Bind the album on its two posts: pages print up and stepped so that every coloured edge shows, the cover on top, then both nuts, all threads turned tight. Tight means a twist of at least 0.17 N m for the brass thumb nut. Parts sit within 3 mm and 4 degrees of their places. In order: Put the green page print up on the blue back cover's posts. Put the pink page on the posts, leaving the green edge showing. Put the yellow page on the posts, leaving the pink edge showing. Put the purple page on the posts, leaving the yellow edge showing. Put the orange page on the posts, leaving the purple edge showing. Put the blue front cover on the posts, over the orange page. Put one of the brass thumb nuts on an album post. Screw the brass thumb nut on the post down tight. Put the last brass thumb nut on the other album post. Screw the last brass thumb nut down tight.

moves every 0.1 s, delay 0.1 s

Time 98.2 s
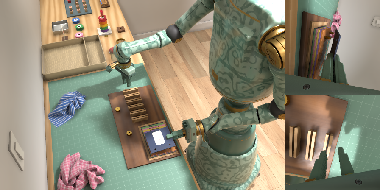C544 R466769545502600500428501569024e529714578 L511769455404509474491400497002e628729457

R501500500500442500500 L500506500
R501500500500446500500 L500506500
R500499500500465500500
hold
hold
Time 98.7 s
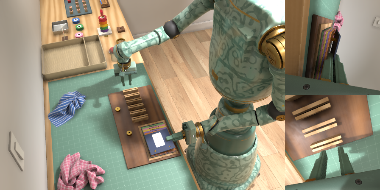C544 R466769545502600500401502484024e526711582 L511772455404509474491400497002e626730456

R501500501500500500500
hold
R500500500
R500500500500497500500
R500499500499478500500 L501498500
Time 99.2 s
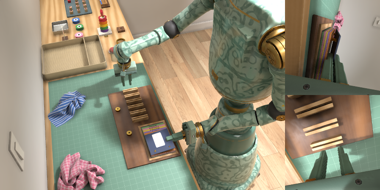C544 R466769545502600500402502482024e526711582 L511772455404509474491400497002e626730456

R501499500499457500500 L501496500500500500510
R500500500499445500500 L500496500
R500500499499443500500 L501499502
R500499500500443500500 L508500506
R501499500500443500500e498498503 L515499511
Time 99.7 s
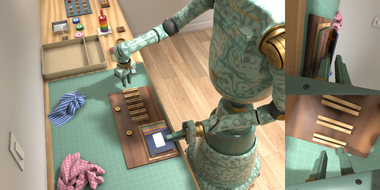C544 R466769545502600500437501422024e525709584 L511771455404509474491400498012e627730456

R501500500499443500500 L519498513
R500500500499443500500 L518495511
R500499501499443500500 L517491502
R500499500499447500500 L518488492500500500512
R501500500499466500500 L520487486
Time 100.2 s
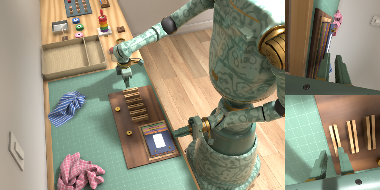C544 R466769545502600500533500406024e523707586 L520769459404510474491400497012e634728458

L519487486
R500500500500498500500 L512492491
hold
L500499499
hold
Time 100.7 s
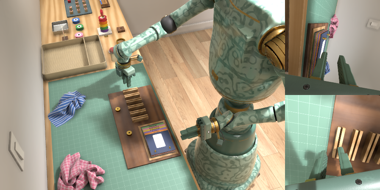C544 R466769545502600500560499420024e523707587 L527764454404510474491400497024e643724455

R501499500
hold
hold
hold
B500500503
B500500513
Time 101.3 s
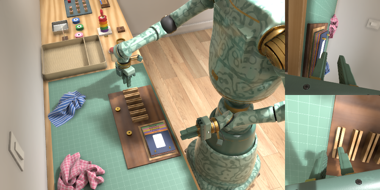C544 R466769545502600500560499420024e523707587 L527764454404510474491400497024e643724455

B500500528
B500500543
B500500556
B500500566
B500500572
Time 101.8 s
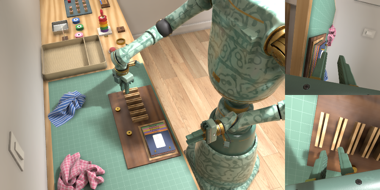C544 R463769529502600500569499427024e515707577 L534764445407510463491400496024e649724459

B500500575
B500500576
B500500573
B500500567
B500500557
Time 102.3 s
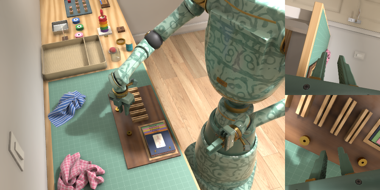C544 R464769491502600501585499448024e501707551 L554764429420510440492400494024e662724473

B500500545
B500500531
B500500516
hold
hold
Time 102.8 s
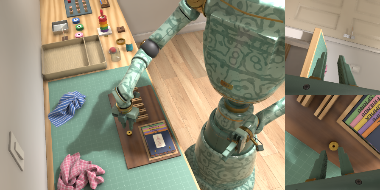C544 R469769471502600501592499461024e497707536 L567764423430510429493400493024e667724482

hold
hold
R501502500500498500516
R501505500500495500500
R501508500500491500500
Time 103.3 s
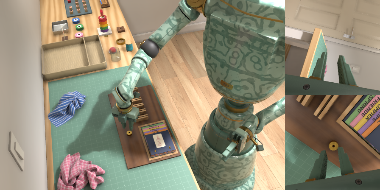C544 R469770471502600501592499462035e497707536 L567764423430510429493400493024e667724482

R502511500500489500500
R502515500500490500500
R502518500499492500500
R501518500499495500500
R501515501
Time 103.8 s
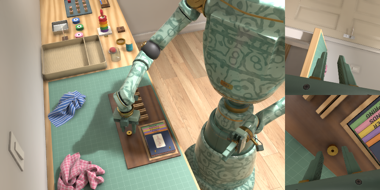C544 R470776471502600501597498477040e498708535 L567764423430510429493400493024e667724482

R500508500
hold
hold
R500499500500500500475
hold
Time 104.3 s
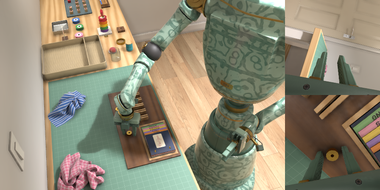C544 R470780471502600501598498479040e499709534 L567764423430510429493400493024e667724482

hold
hold
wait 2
R500498501
R500489500
R502480498
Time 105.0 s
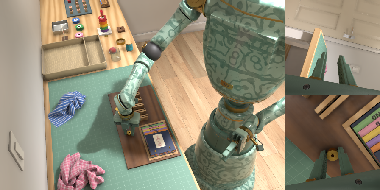C544 R470780472502600501598498479024e499709534 L567764423430510429493400493024e667724482

R513474489500496500500
R525474480500492500500
R536482471500490500500
R542492466500488500500
R545498464500487500500
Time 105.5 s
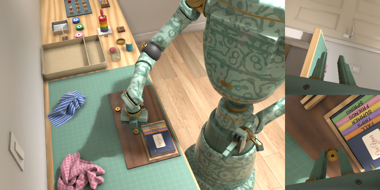C544 R481769462502600501599498490024e499708532 L567764423430509429493400493024e667724482

R543499465500487500500
R535499472500490500500
R524498480500493500500
R513499490
hold
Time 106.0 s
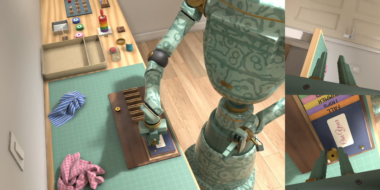C544 R498769447502600501600498508024e506709518 L567764423430510429493400493024e667724482

R500500500499500499500
hold
R500499500500500500500
hold
hold
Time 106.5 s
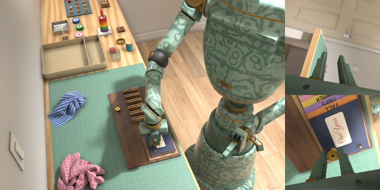C544 R498769447502600501600498508024e506709518 L567764423430510429493400493024e667724482

hold
R500500500e493494500
R500500501e484486500
Re480480500
R500500501e480478498
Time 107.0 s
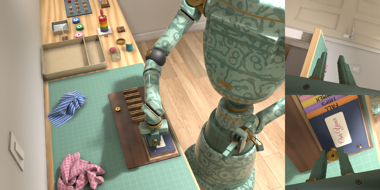C544 R498769447501600501600498508024e503706518 L567764423430510429493400493024e667724482

Re482477496
R500500501e483476495
R500499501e485475494
R500500502e487476492
Re491479492
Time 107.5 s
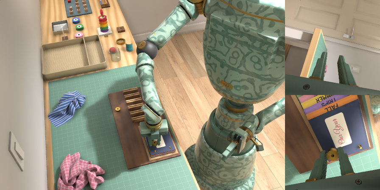C544 R498769447501600501600498508024e494694516 L567764423430510429493400493024e667724482

hold
R500499500
hold
R500499500501500500500
hold
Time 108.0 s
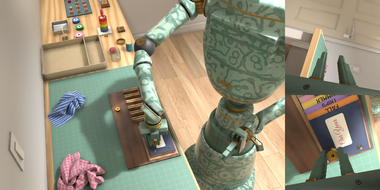C544 R498769447502600501600498508024e492689514 L567764423430509429493400493024e667724482

R501501498500500500500
R501503493
R501505489
R501506486
R501505489
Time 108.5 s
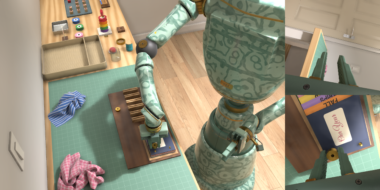C544 R499771444502600501600498508024e494689511 L567764423430510429493400493024e667724482

R501504494
R500504499
R500506500
R500506500
R501504500
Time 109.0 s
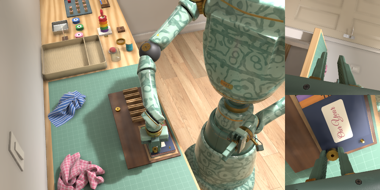C544 R499773442502600501600498508024e497691508 L567764423430510429493400493024e667724482

hold
hold
R500501501500523500500
R500501501500546500500
R500501501501558500500e499497498
R500500501501559500500
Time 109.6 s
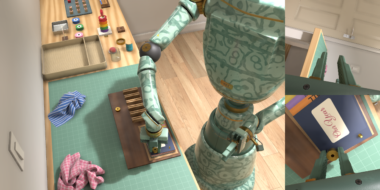C544 R499774442502600501597498478024e498691508 L567764423430509429493400493024e667724482

R500500501501558501500
R500500501501556501500
R500500501501556500500
R500500501501556500500
R500501501502556500500e500497497
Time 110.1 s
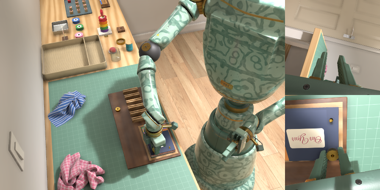C544 R499774441502600500532500405024e497691508 L567764423430510429493400493024e667724482

R500501501502556500500
R500500501501556500500
R500500501501555501500
R500501501501555500500
R500501501501556500500e500497497
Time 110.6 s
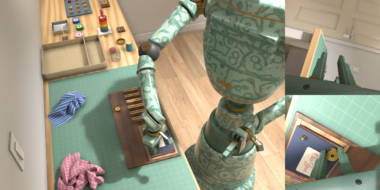C544 R499774441502600500437501422024e497690508 L567764423430510429493400493024e667724482

R500501501501556500500
R500501502502556500500
R500501502501556500500
R501501502501556500500
R501501502501555500500
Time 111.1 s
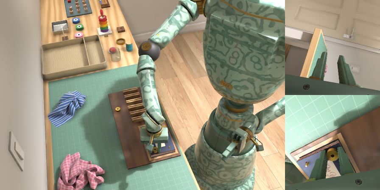C544 R499774441502600501401502511024e497689507 L567764423430510429493400493024e667724482

R501501502501555500500e499497498
R500501501501556500500
R500501501501556500500
R501501501501556500500
R501501501501556500500
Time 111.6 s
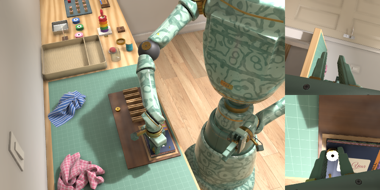C544 R499774441502600501455500589023e496688506 L567764423430510429493400493024e667724482

R501501501501556500500e500496498
R501501501501556500500
R500501501501555500500
R500501501501552500500
R500501501501534500500
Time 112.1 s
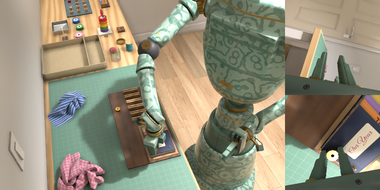C544 R499774442502600501550498586023e496686506 L567764423430509429493400493024e667724482

hold
hold
hold
R500501500500500500510
hold
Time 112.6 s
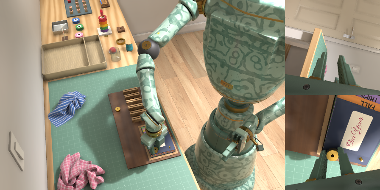C544 R499774442502600501574498567023e496686506 L567764423430509429493400493024e667724482

hold
R501499500
R501499500500487500500
R500499500500465500500
R500499500500448500500
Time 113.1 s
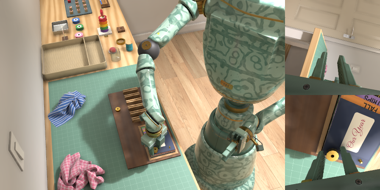C544 R499774442502600501565498576033e496687506 L567764423430509429493400493024e667724482

R500499500499442499500e499500500
R501499500499441499500
R500499500499442500500
R500499500499442500500
R500500500499442500500
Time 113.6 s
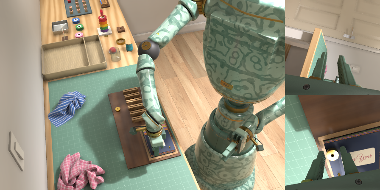C544 R499774442502600501468500595033e496687506 L567764423430510429493400493024e667724482

R501500500500441499500
R500500501500441499500e501500499
R500499500499442500500
R500499500499442500500
R501500500499441500500
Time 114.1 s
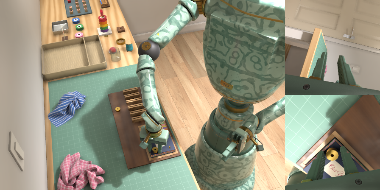C544 R499774442502600501402502520033e497688507 L567764423430510429493400493024e667724482

R500500500499441499500
R500500500500442499500
R500500500500442500500e501500499
R500500500499442500500
R500499500499441500500
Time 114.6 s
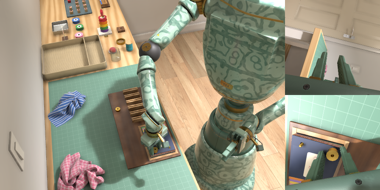C544 R499774442502600501434502425033e497690507 L567764423430510429493400493024e667724482

R500499501499441499500
R500499501499442500500
R500500500499442500500e500499500
R500500500499442500500
R500499499499441499500
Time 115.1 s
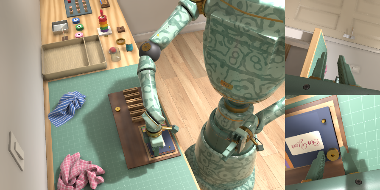C544 R499774442502600501532500405033e497691508 L567764423430510429493400493024e667724482

R500499500499441499500
R500499500499442500500
R500500501499442500500
R501500500500452500500
R500500500500472500500
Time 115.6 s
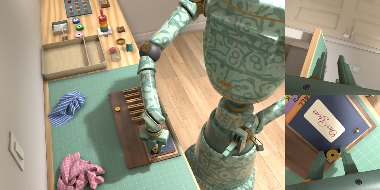C544 R499774442502600501598498479033e498691508 L567764423430510429493400493024e667724482

R500500500500488500500
hold
hold
hold
R501499500500500500482
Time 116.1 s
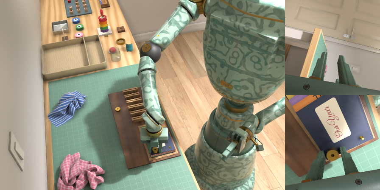C544 R499774442502600501600498496033e498692508 L567764423430510429493400493024e667724482

hold
hold
hold
R500499500500513500500e498497499
R500500500500535500500
R500500500500552500500
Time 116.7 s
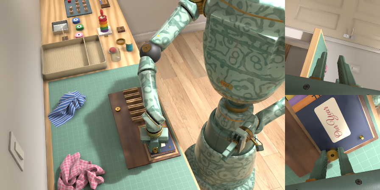C544 R499774442502600501599498490023e498691508 L567764423430510429493400493024e667724482

R500500500501558501500
R500500500501558501500e500497498
R500500500501558501500
R500500500501559500500
R500500500501559500500
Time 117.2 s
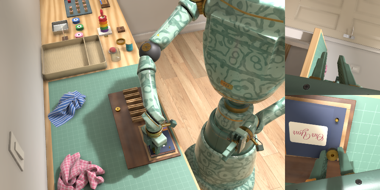C544 R499774442502600501547500412023e497690507 L567764423430509429493400493024e667724482

R500500500501558501500
R500500501501558501500e499496499
R500500501501558501500
R500500501501559500500
R500500500501559500500
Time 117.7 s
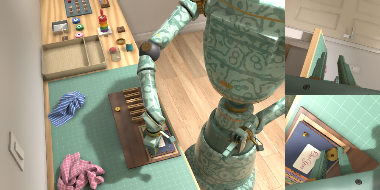C544 R499774442502600501447502415023e497690507 L567764423430509429493400493024e667724482

R500500500501559500500
R500500501501558500500e498497499
R501500501501558500500
R500500501501559500500
R500500500501559501500
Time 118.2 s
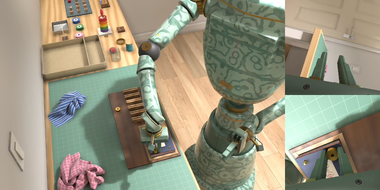C544 R499774442502600501400502504023e497689507 L567764423430510429493400493024e667724482

R500500500501558501500
R500500500501558501500e499496498
R500500500501559501500
R500500500501559501500
R500500501501558501500
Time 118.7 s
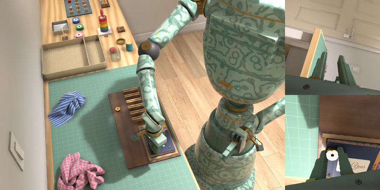C544 R499774442502600501453500588023e496688506 L567764423430510429493400493024e667725482

R500500501501558500500
R500500501501558500500
R500500501501559501500e500495497
R500500501501546501500
R500500501501524500500
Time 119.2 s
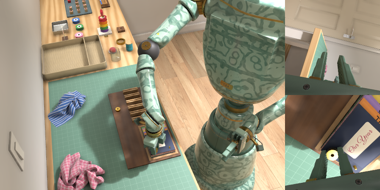C544 R499774441502600500553499585023e496687506 L567764423430510429493400493024e667724482

hold
hold
R500500501501500500510
hold
hold
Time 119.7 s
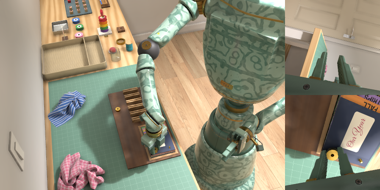C544 R499774442502600501570498571032e496686506 L567764423430510429493400493024e667724482

R501499500
R501499500500496500500
R501499500499476500500
R500499500499455499500
R500500500499444499500
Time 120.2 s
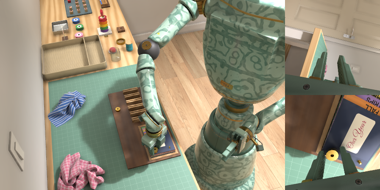C544 R499774442502600501560498580033e496687506 L567764423430510429493400493024e667724482

R500500500499442500500
R500500501499441500500e500500500
R500499500500441500500
R500499500500442500500
R501500500500442499500
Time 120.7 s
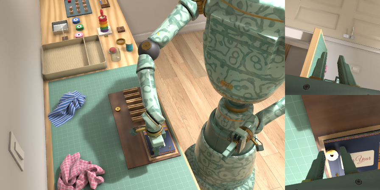C544 R499774442502600501463500593033e496687506 L567764423430509429493400493024e667724482

R500499500499442499500
R500499500499441499500
R500499500499441500500
R500500500499442500500e500500500
R500500500499442500500
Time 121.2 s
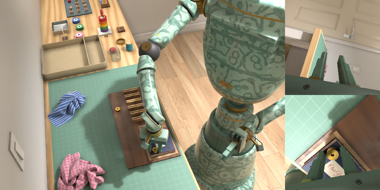C544 R499774442502600501401502514033e497689507 L567764423430510429493400493024e667724482

R500499500499442500500
R500500501500441500500
R500500500500441500500
R500500500499442499500
R500499500499442499500e499499500
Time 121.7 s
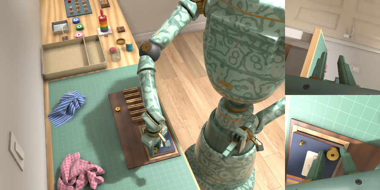C544 R499774442502600501438502421033e497690507 L567764423430510429493400493024e667724482

R500499501499442500500
R500499500499441500500
R500500500499441500500
R500499500499442500500
R501499500499442500500
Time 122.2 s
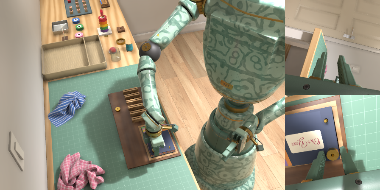C544 R499774442502600501537500407033e497691508 L567764423430510429493400493024e667724482

R500500500500442499500e500499499
R500500500500441499500
R500499500499445500500
R501499500499462500500
R500500501500481500500
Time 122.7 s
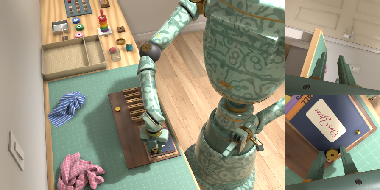C544 R499774442502600501599498484033e497691508 L567764423430510429493400493024e667724482

R500500500500493500500
hold
hold
R500500501500500500483
hold
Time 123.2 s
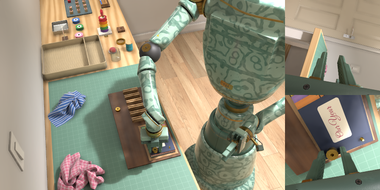C544 R499774442502600501600498502033e498691508 L567764423430510429493400493024e667724482

hold
hold
R501500500500504500500
R500500500500524500500
R500500500500545500500
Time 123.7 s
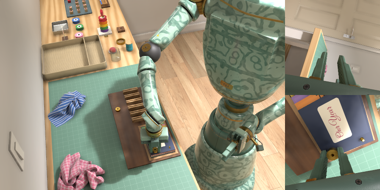C544 R499774442502600501600498500022e497691508 L567764423430510429493400493024e667724482

R500500500501556500500e500497498
R500500500501558500500
R500500500501558500500
R500500500501558501500
R500500500501559501500
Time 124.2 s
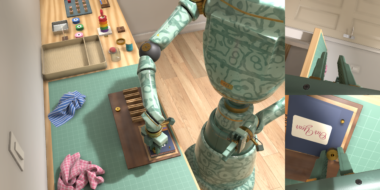C544 R499774442502600501560499420022e497691508 L567764423430509429493400493024e667724482

R500500500501559501500e499497498
R500500501501559500500
R500500501501558500500
R500500501502558500500
R500500501502559500500
